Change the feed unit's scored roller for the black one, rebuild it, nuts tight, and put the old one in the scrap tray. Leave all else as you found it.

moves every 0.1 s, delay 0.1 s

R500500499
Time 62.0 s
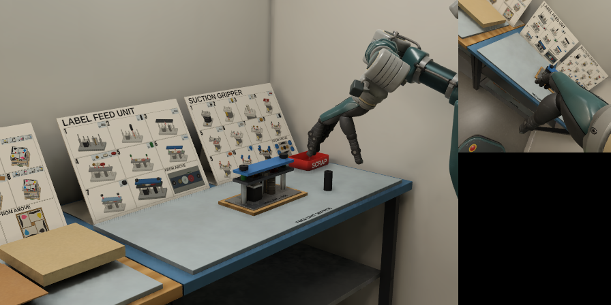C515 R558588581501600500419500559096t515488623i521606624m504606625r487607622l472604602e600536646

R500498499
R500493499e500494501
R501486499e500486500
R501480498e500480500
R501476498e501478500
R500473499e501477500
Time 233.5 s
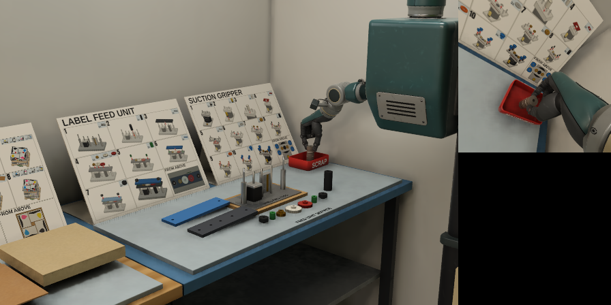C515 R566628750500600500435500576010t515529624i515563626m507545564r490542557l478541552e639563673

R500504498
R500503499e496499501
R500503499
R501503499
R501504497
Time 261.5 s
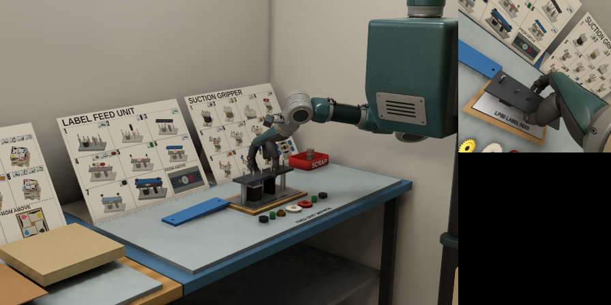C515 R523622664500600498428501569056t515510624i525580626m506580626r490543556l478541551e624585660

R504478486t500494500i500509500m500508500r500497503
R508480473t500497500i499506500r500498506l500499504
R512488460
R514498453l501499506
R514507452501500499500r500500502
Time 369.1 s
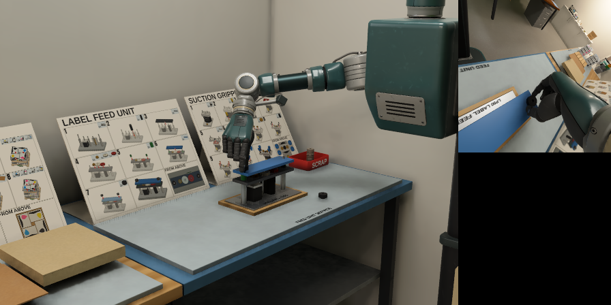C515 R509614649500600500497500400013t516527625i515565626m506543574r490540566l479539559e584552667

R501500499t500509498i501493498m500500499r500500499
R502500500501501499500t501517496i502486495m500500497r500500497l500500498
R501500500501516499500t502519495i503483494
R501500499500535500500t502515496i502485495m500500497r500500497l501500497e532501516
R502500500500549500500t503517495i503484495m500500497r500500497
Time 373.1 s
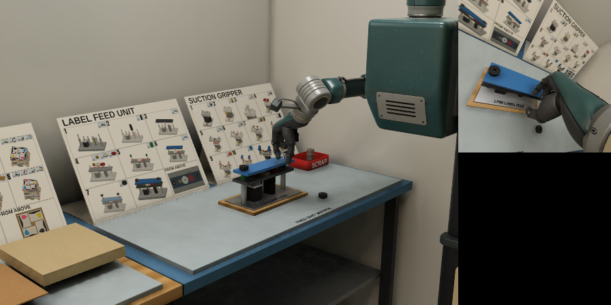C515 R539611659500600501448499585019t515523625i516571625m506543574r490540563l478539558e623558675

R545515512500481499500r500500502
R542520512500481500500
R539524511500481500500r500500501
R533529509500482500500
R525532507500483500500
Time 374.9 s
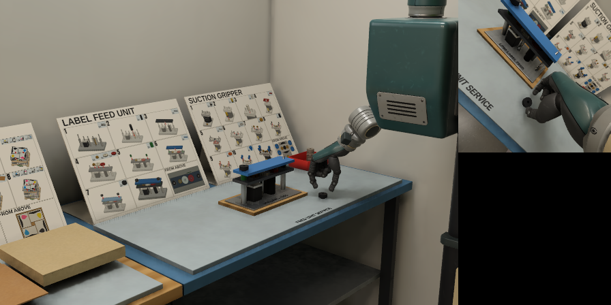C515 R566637668500600500412500548019t515523625i515571625m506543574r490540566l479539559e661550670

R500510499e496501502
R500506499e498499502
R500503499
hold
hold
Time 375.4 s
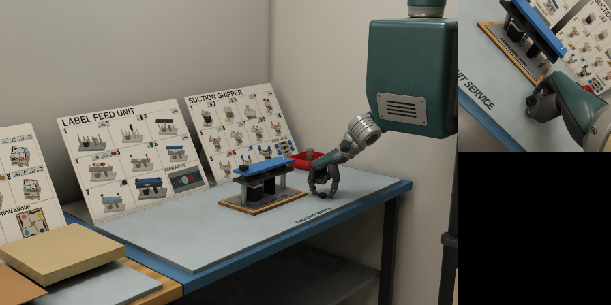C515 R567641668500600500412500548019t515523625i515571625m506543574r490540566l479539559e660551670

hold
Rt500506500i500496500
hold
Rt500505500i500496500
Rt500505500i500496500
Rt500505500i500496500
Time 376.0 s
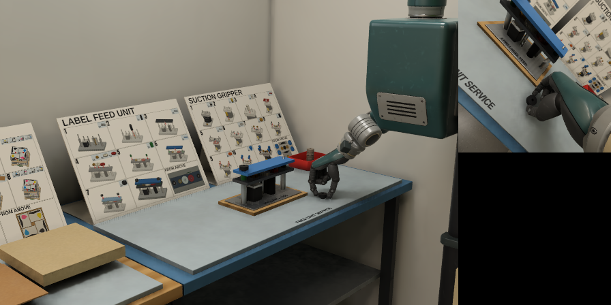C515 R567641668500600500412500548012t515529625i515568625m506543574r490540566l479539559e660551670

Rt500500499i500495500
Rt500505498i500496499
Rt501510497i501491497m500500498r500500497l500500498
Rt501516496i502487496m501500497
Rr500500497l501500497
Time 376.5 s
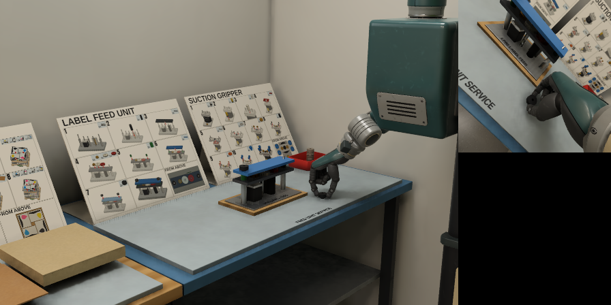C515 R567641668500600500412500548009t515531624i515565625m506543573r490540564l479539558e660551670

Rm500500497r500500497
Rt501513496i502487496m500500497r500500497l501500498
Rm500500497r500500497l500500498
hold
Rm500500497r500501497l500500498
R500497499
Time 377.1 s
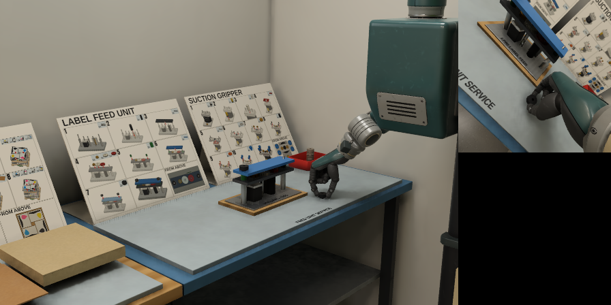C515 R567641668500600500412500548008t515532624i515565625m507543568r490540560l479540555e660551670

R500494499m500500497r500501498l500501498
R499486499500497500500
R498476499500489500500m500501498r499501498l500501498
R496468500500483500500
R492465502501481500500
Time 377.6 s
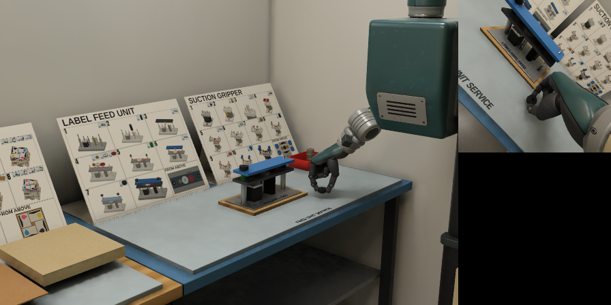C515 R566633668500600500408500539008t515532624i515565625m507544564r490541557l478541552e662545670

R488467503501480499500m500501499r500502499l500501499
R484469505500480499500
R480472507500480500500
R476475508500480500500
R474479509500480500500
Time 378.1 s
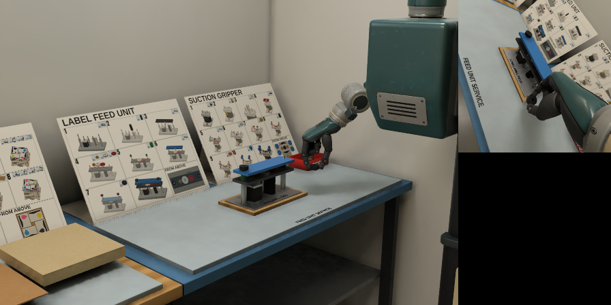C515 R558618671500600501400500504009t515532624i515565625m507545563r490543555l478542550e658539673

R472482510500480500500
R471484510500480500500
R470485511500480500500e465499511
R472490510500481500500e466501509
R476496508500484500500
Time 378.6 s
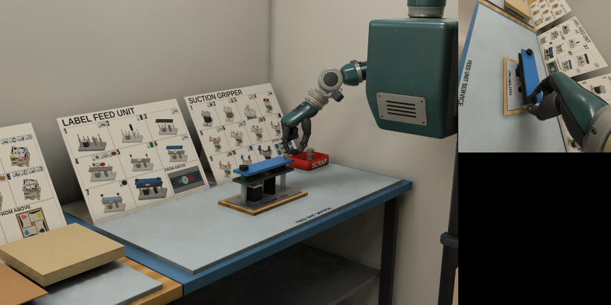C515 R545610677501600500404501472009t515532624i515565625m507545563r490543555l478542550e645538678

R485502504500489500500
R494503501
R500503499
hold
hold
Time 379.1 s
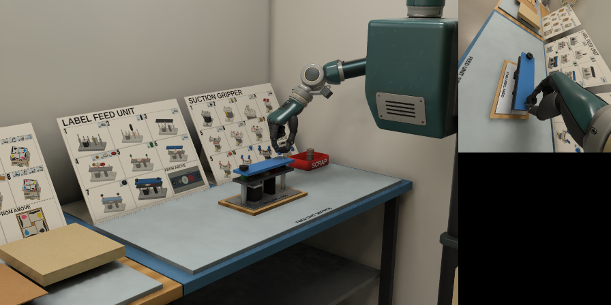C515 R538610680501600500410500457009t515532624i515565625m507545563r490543555l478542550e636540679

R499499498500499500500
hold
hold
R500500499
hold
hold
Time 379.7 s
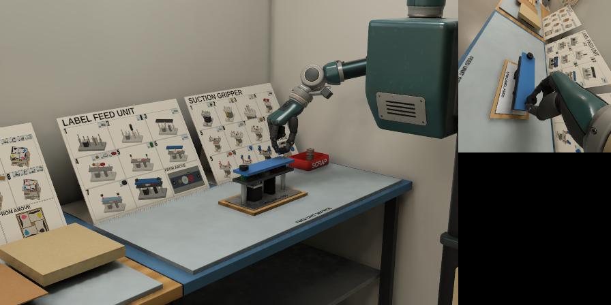C515 R538610680501600500410500456009t515532624i515565625m507545563r490543555l478542550e636541679

R501500499
R502501499
R503502500
R503503500
R502504500
R501505499
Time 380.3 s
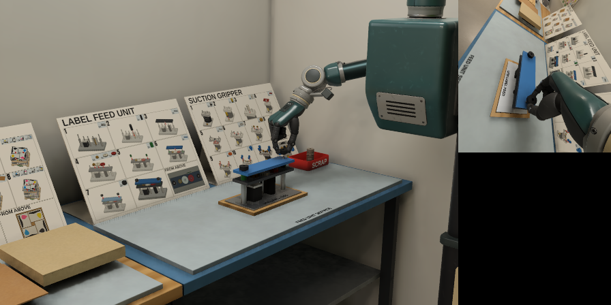C515 R539612680500600500410500456009t515532624i515565625m507545563r490543555l478542550e637541679

R500505498
R500505498
R500504499
hold
R500499499
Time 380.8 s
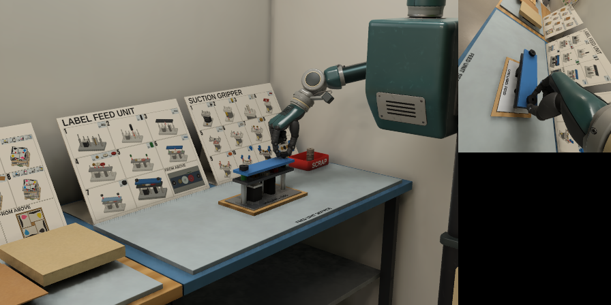C515 R539614680500600500410500456009t515531624i516565625m507545563r490543555l478542550e636542679

hold
hold
hold
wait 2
R501500499500514500500t502514496i502486496
R501500499500527500500
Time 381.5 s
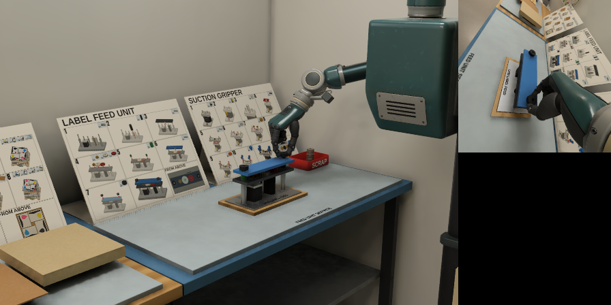C515 R539614680501600500410500457009t515531624i516565625m507545563r490543555l478542550e636542679

R502500498500533500500
R501501497500533500500e511498498
R501501497500533500500e510511496
R501500497500533500500e510523494
R501501497500537500500e504530493
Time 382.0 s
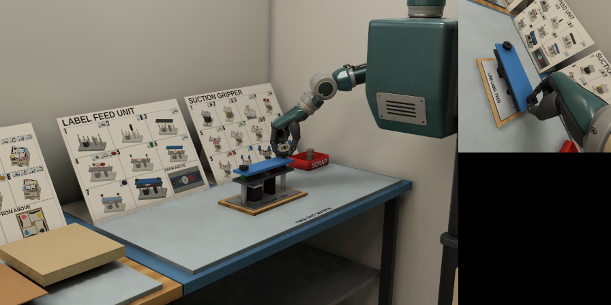C515 R539614680500600500402500520009t515532624i516566625m507545563r490543555l478542550e643544677

R501501498500545500500
R501501498500550500500
R500501498500553500500
R500501498500554500500
R500501498500554499500e455521498
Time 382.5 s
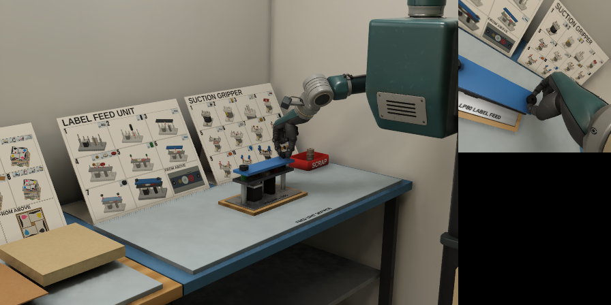C515 R539614679499600500452500588009t516531624i516565625m507545563r490543555l478542550e633557676

R500501498500541499500t501508498i501493498
R500501499t500501500i500501500
R500501500500491499500t501500500e506494502
R500500500500465499500t501499500i500502500
R500500500500448499500t501499499i500503500
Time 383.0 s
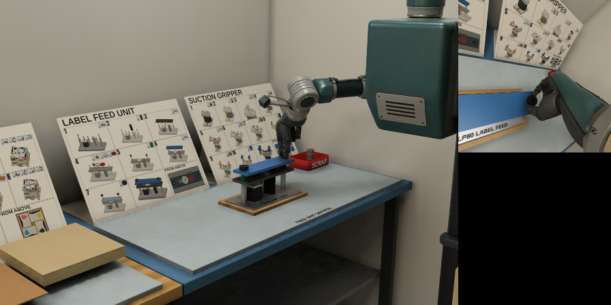C515 R538614680500600500465500594012t516528625i516566625m507545563r490543555l478542550e629558676

R501500499501442499500t500499499i500503500e541477501
R500499499501445499500t499498499
R500498499500452500500e520476502
R499498498500458501500t500496500m500499504r500499502l500499501
R499498499500461501500m500498507r500498506l501498505
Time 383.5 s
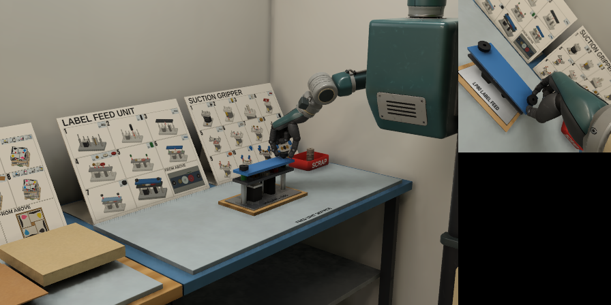C515 R539614680501600500405501530017t516526624i516569625m507545563r490543556l478542551e643547677

R500499499500463500500t499498500i499501500m500498507r500498504l500498504
R499498499500464500500m500500506r500497504l501499506
R499499499500464500500m500501505r500498504
R499499498500462501500m500500502l501500504e483502503
R500499498500460501500m499500502
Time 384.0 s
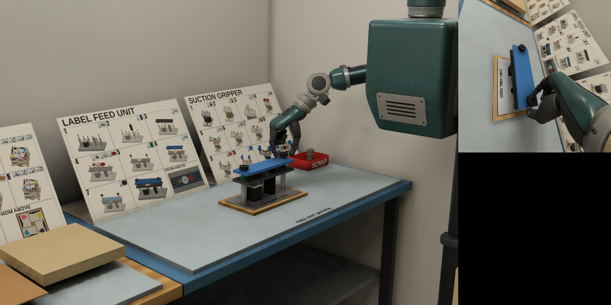C515 R539614680501600501406501465018t515524624i515570625m507544573r490539563l479539558e638545678

R499499498500455500500r500500502
R500500497500449499500
R499500497500444500500r500501501e448506501
R500500498501442500500r500501501
R500500498501442500500
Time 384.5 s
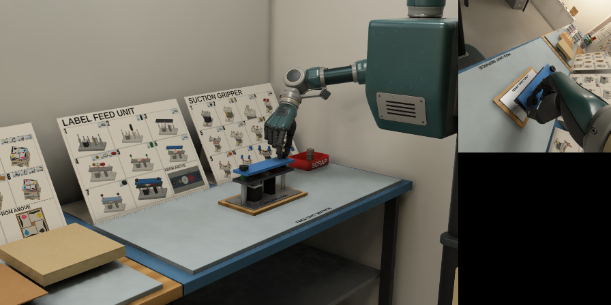C515 R538614680499600500470500404018t515524624i515570625m506543574r490540565l479539559e617548678

R501500497501442499500e443498492
R501499497501454498500
R500498499501476499500
hold
R502500500
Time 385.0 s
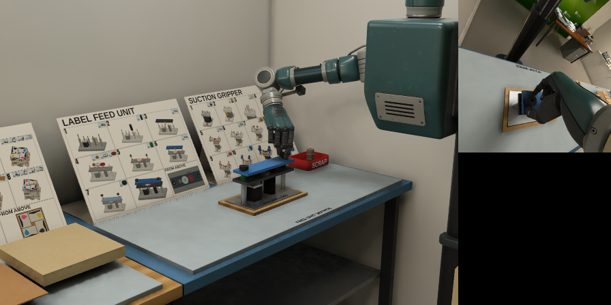C515 R538614679499600499532500405018t515524624i515570625m506543574r490540566l479539559e601548676

hold
R500500498501500499500
hold
Rt500503500i500496500
R501499498500501500500
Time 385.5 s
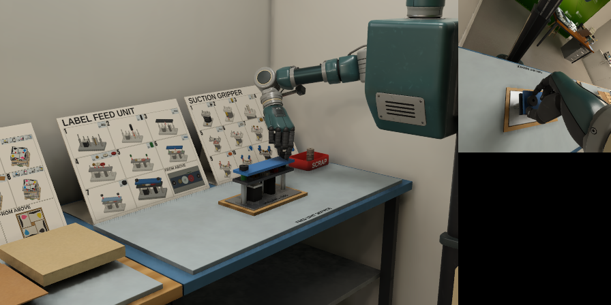C515 R538614680500600500532500405018t515524624i515570625m506543574r490540566l479539559e601548675

R501499498500502500500t500503500
Rt500503500i500496500
R500500499501502500500i500496500
Rt500498500i500496500
R500499498500501500500i500496500
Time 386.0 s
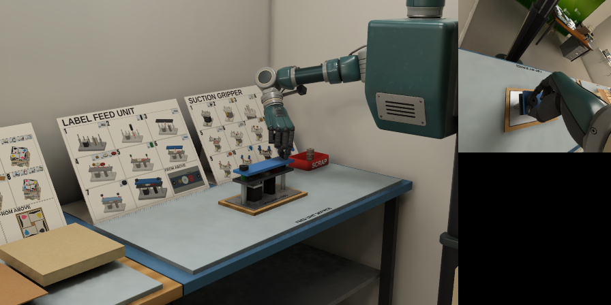C515 R538614680500600501529500404012t515527624i515565625m506543574r490540566l479539559e601548676

R500499498500501500500t501504500i501496499
R500499499500514500500t501511498i501490497m500500497r500500497l500500498
R500499500500535500500t502516496i502486495
R501499500500551501500t501514496m500500497r500500497l501500497e547503507
R501499500500557501500t501514496i502485495m500500497r500500497
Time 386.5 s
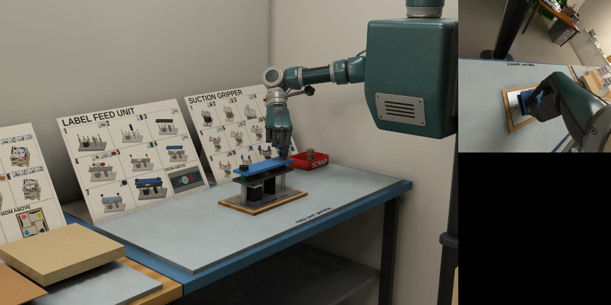C515 R538614679501600501487501401009t515529624i516563625m506543571r490540563l479540557e612549678

R501498500500558501500m500500497r500500497l501501498e556496503
R500498500500558501500t503513497m500500497r500500497l500500498
R500498500500554501500m500500497r500500497l500500498
R501498500499547502500e535489498
R501498500500542501500m500500497r500501498l500501498
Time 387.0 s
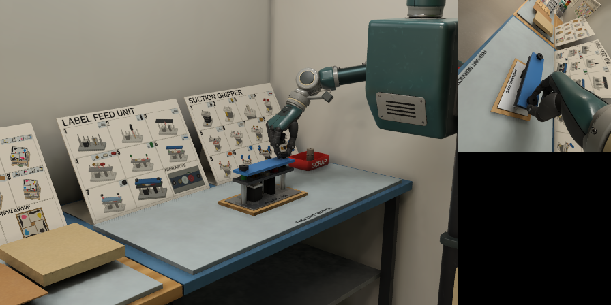C515 R538614680501600500411501454009t515530624i515563625m506544567r490540559l479540554e636545678

R501498499500539501500
R501499498500537501500e515498497
R501499498500535501500t501513496m500501498r499501499l500501498e511508496
R501499498500536500500e507520494
R501499499501541500500e502532492
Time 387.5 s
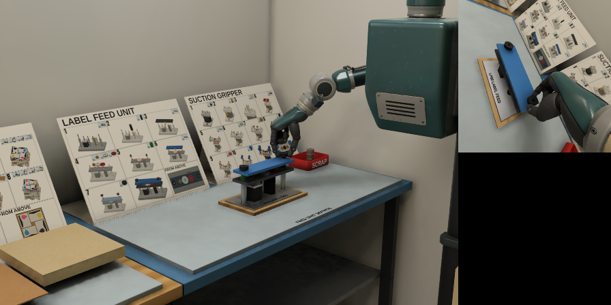C515 R538614680501600499402501519009t515530624i515564625m506544563r490541557l478542551e643547677

R501499499501545500500r500501499e494534492
R501499500501550500500
R501499500500555500500
R501499499501558500500
R501499499501557500500t500511497i502486496r500501499e453519497
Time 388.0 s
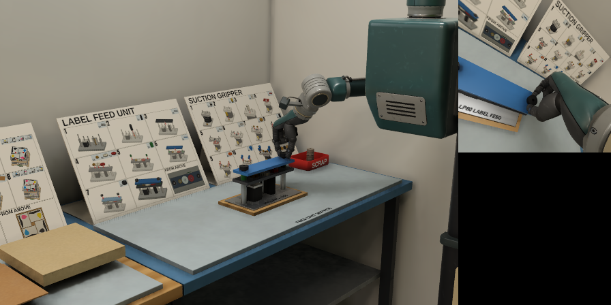C515 R538614680500600499455500589009t516530624i515564625m506545563r490542556l478542551e633562674

R501499499501538500500t500505499i501494499r500501500
R501499499501512499500t499500500i500501500r500499500
R501499499500482499500t501500500i500502500r500499500
R501499499500459499500t501499500i500502500e535481506
R501499499501446499500t500498500i500502500
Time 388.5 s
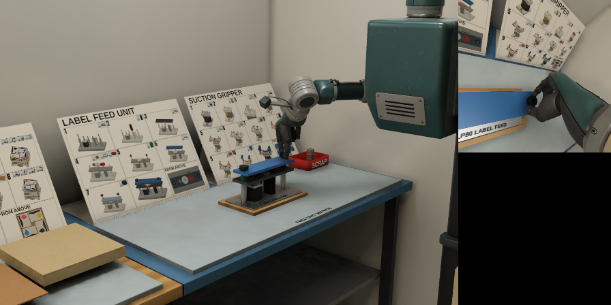C515 R539614680501600500460500592013t516527624i515565625m506545563r490542556l478542551e631561674

R500498499501442500500t499497500i500504500
R498499498500446500500e529473503
R498498498500453501500
R499498498500457501500t500499500i500501500m500499505r500499504l500499501
R500499498500460501500t500499500i500501500m500500506r500499503l500498505
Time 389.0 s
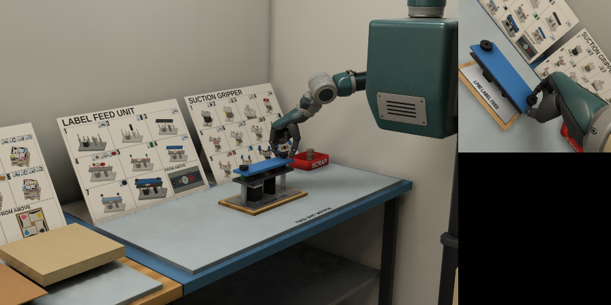C515 R539614680502600501403502526017t515525624i515569625m506544564r490541557l478541551e643550676

R500498499500462501500m500500507r500499507l500499504
R499498499500463501500m500500506l500500504
R498498499500461501500m500499505r500500503l501499504
R499499498500459500500r500500502l501499504
R499500497500456500500m500500502r500500502
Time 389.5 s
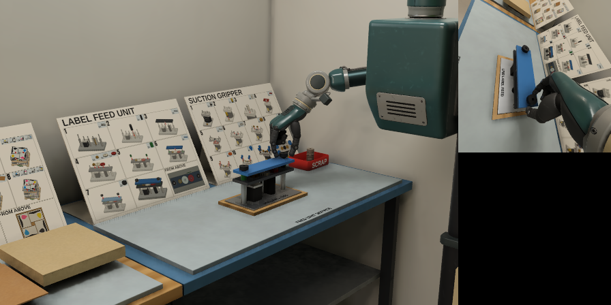C515 R539614680501600501409501458018t515524624i515571625m506543573r490540564l479539558e638550677

R499500498500450500500r500500502e461507503
R500500498500445500500t500504500i500496500
R500499498500443500500t500505500i500495500r500500501
R500499497501443499500i500495500e443499497
R500500497501443499500t500504500i500495500
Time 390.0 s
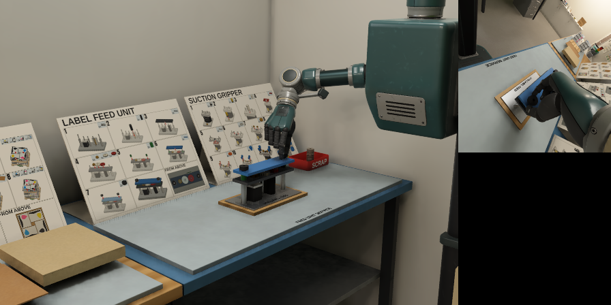C515 R538614680500600500482500402013t516527624i515567626m506543574r490540566l479539559e614552677

R500499498501449499500t499499500i500494500
R500500498501468499500i500494500
R501499499501487499500t499503499i500497499
R502500500501499499500t500511497i501493497m500500499r500500499l500500499
R501500500501510499500t501517496i502487496m500500497r500500497l500500497
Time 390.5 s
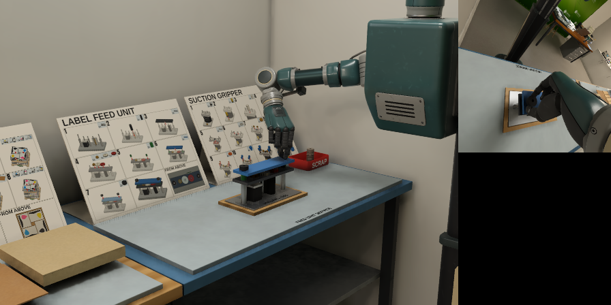C515 R538614679500600499531500405012t515527624i515563626m506543574r490540566l479539559e602551675

R501500499501531500500t502518495i503484495l501500497e524500506
R501499499501548500500m500500497r500500497
R501498500500556500500m500500497r500500497l501501498
R501499500500558501500t505516496m500500497l500500498
R501498500500558501500m500500497r500500497l500500498e554497501
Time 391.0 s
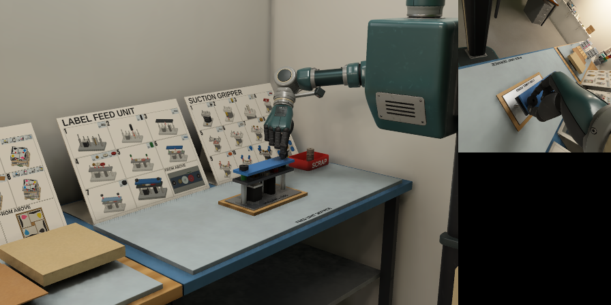C515 R538614679501600501463501407009t513530624i516563626m506544570r490540561l479540555e616552677

R501498500500556501500m500500497r500500497l500500498
R501498500500550501500
R501498499500545502500t505514496m500500497r500501498l500501498
R501499499500542501500
R501499498500539501500
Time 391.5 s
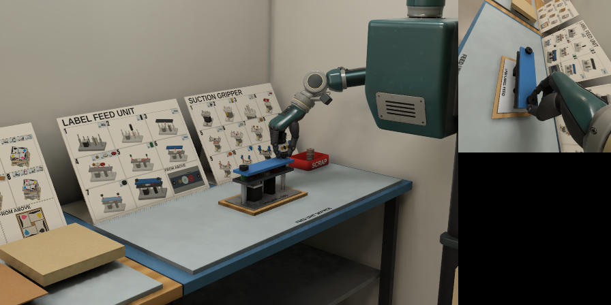C515 R538614680501600500402501479009t516530624i516564626m507544565r491541558l479540552e641548677

R501499498500537501500t503514496m500501498r499501499l500501499e511505496
R501499498501538501500
R501499498501540500500
R500499498500542500500r500501499
R500499498500547500500
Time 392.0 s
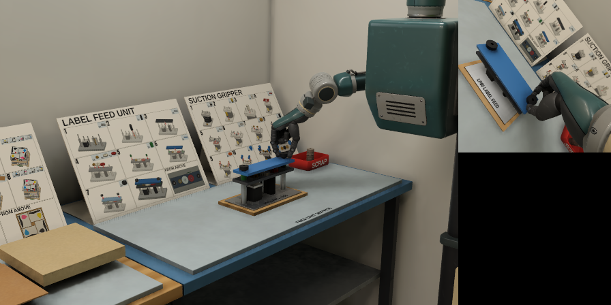C515 R539614680501600500412501547009t516530624i516564626m507545563r490542557l478541551e643553675

R500499498501553500500
R500499498501557500500
R500499499501558500500
R500499499501544500500
R500499498501521500500
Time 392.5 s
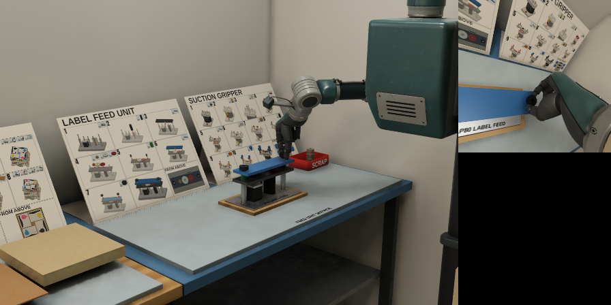C515 R539614680500600500484500599010t516529625i516563626m507545563r490542556l478541551e625565673

hold
hold
R500499499r500501499
R500499499500499499500t501507498i501493498
R499499500500493500500t499500500i500501500r500499500
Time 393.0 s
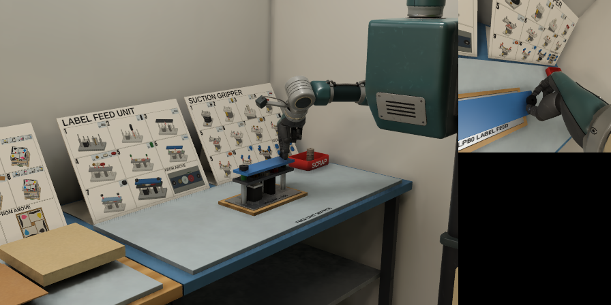C515 R539614680501600500488500599010t517529625i516563626m507545563r490543556l478541551e624566673

R499499500500475500500t500499500r500499500e523487505
R500499499501455500500t500499500i500502500
R501499499501445500500t500499500i500502500
R501499498500444500500t499498500i500503500
R499498498500449500500t499495499i500506499m500499505r500500503l501498502e526472504
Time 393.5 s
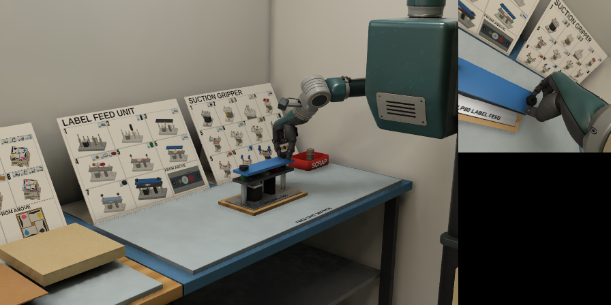C515 R539614680502600500424501565015t517526625i516567626m507545563r490542556l478541551e640557675

R498498498500454501500t499497499i499505499m500500506r500499504l500498505
R499498499500458501500i499503500m500500506r500499507l500498505
R500499499500460501500t499500500i499500500m500500506
R500499499500462501500m500499505r500499504
R499499499500462500500r500500502l501500502
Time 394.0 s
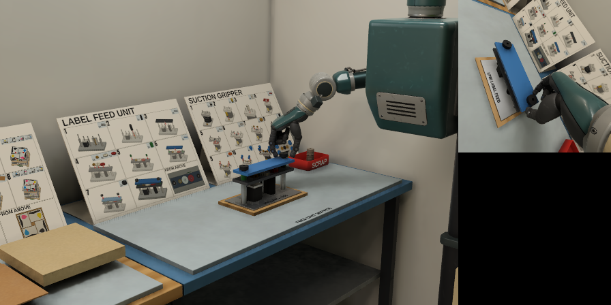C515 R539614680501600501400501496020t515523624i515571625m507544572r490541564l478539556e643549676

R499499498500460500500m500500502r500500502
R499498498500458500500
R500499498500454500500r500500501l500500502
R500500497500448500500e457507503
R499500497500444500500t500504500i500496500
